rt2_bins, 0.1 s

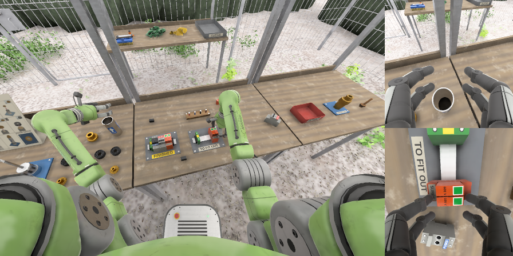R 543 -154 67, 3 2 -100, 97 24 4, 58, tips 18 -36 146, 18 38 147, -18 35 146, -18 -35 147. L 587 467 213, 82 -6 -57, -8 -100 -1, 54, tips 18 35 147, 18 -35 146, -18 -35 146, -18 35 147. Base. Head 0 54. Camera 106 1 709, 58 0 -81, 0 -100 0

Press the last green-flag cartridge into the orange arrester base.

0 129 128 136 128 128 130 146 128 128 128 128 128 128 128 128 128 128 128 128 128 128 128 128 128 128 146 128 128 128 128 128 128 128 128 128 128 128 128 128 128 128 128 128
